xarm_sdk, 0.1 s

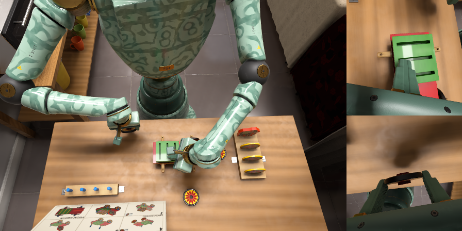R 301 -197 77, -8 1 -100, -11 -99 0, 63. L 458 -55 90, -27 -46 -84, -87 50 1, 0. Base. Camera 645 -105 885, -40 11 -91, 24 97 1
right.set_servo_cartesian([300.9, -196.9, 77.0, 179.9, 4.3, -6.2])
right.set_gripper_position(485)
left.set_servo_cartesian([458.2, -54.6, 90.4, 179.3, -32.3, -119.4])
left.set_gripper_position(0)
base.move(0.0, 0.0, 0.0)

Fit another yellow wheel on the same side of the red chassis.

right.set_servo_cartesian([308.4, -160.7, 79.5, 179.9, -4.5, -7.7])
right.set_gripper_position(408)
left.set_servo_cartesian([458.0, -54.6, 82.1, 179.1, -31.9, -119.3])
base.move(0.2, -0.1, 0.0)
